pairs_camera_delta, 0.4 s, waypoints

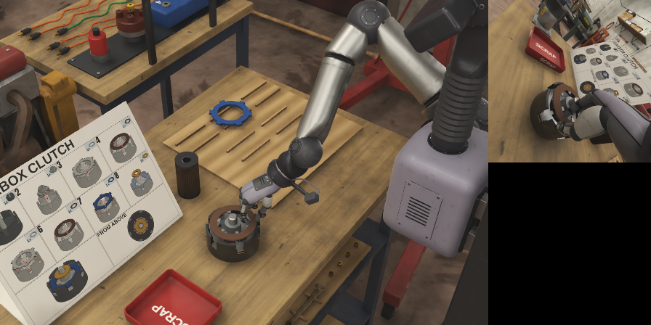R 19 121 1393, -8 72 69, -97 9 -22, 4, tips 13 28 104, 13 51 106, 6 38 53, -8 36 47. Base. Camera 1938, 0 -74 -67

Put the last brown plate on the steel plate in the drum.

position x=+0 y=+1 z=+1 grip=+5 thumb thumb_x=+0 thumb_y=-4 thumb_z=+0 index index_x=+0 index_y=+3 index_z=-1 middle middle_x=+0 middle_y=+0 middle_z=+0 ring ring_x=+0 ring_y=+0 ring_z=+0 | base forward=+0 left=+0 turn_left=+0.0
